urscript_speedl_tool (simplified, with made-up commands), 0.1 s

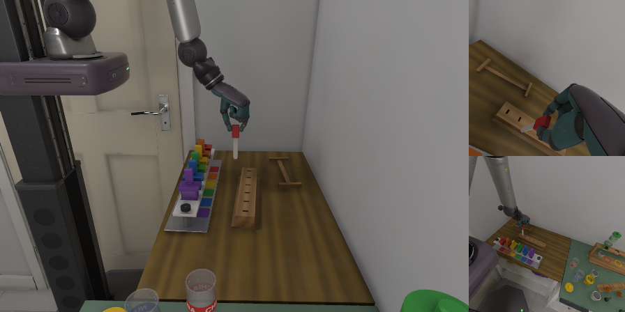R 6 286 819, 0 100 -1, 100 0 -8, 7, tips 15 32 124, 15 64 125, 6 44 64, -10 41 57, -22 41 52. Camera 493, 0 42 91, 100 -1 0

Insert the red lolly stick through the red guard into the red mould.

speedl(in_tool([0.176, -0.169, -0.037, 0.00, 0.00, 0.00]), a=5)
rq_move(255)
set_thumb([-0.009, 0.009, -0.005])
set_index([0.000, 0.000, 0.000])
set_middle([0.001, 0.010, -0.004])
set_ring([0.000, 0.000, 0.000])
set_little([0.000, 0.000, 0.000])
